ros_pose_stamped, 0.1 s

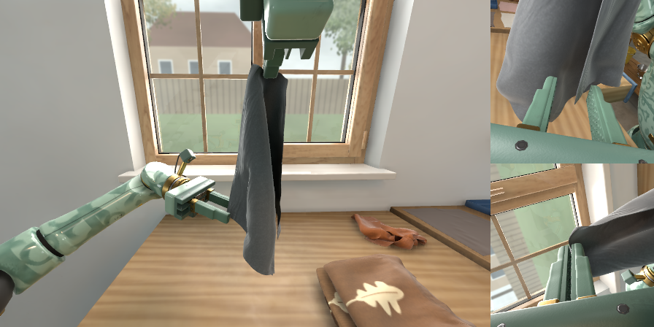R 552 -39 1259, 91 1 -41, -41 -3 -91, 2. L 584 33 1001, -40 -90 -18, -91 41 -1, 34. Base. Head 0 14. Camera 281 0 1179, 97 0 -25, 0 -100 0
right_pose: {position: {x: 0.5515, y: -0.0387, z: 1.2588}, orientation: {x: -0.605, y: 0.581, z: -0.388, w: 0.382}}
right_gripper: {position: 0.0017}
left_pose: {position: {x: 0.5840, y: 0.0330, z: 1.0006}, orientation: {x: 0.416, y: -0.645, z: 0.352, w: 0.536}}
left_gripper: {position: 0.0338}
base: {forward: 0.0000, left: 0.0000, turn_left: 0.000}
head: {pan: -0.001, tilt: 0.250}

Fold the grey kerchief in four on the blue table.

right_pose: {position: {x: 0.5514, y: -0.0383, z: 1.2589}, orientation: {x: -0.604, y: 0.581, z: -0.388, w: 0.383}}
right_gripper: {position: 0.0000}
left_pose: {position: {x: 0.5828, y: 0.0291, z: 0.9988}, orientation: {x: 0.416, y: -0.645, z: 0.352, w: 0.536}}
